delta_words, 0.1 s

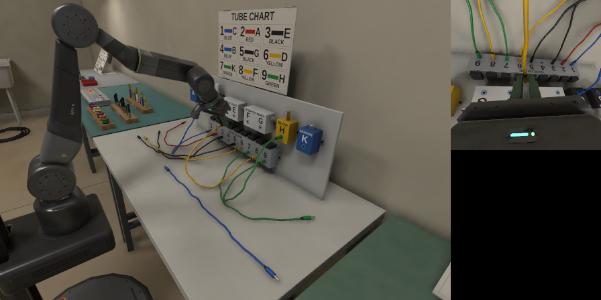R -3 353 948, 35 82 45, -78 -1 62, 12. Base. Camera 1422, 1 45 89, 100 -1 0

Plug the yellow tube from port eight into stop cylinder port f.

R right 42 up 7 away 1 cw 8 close 11 B500500500
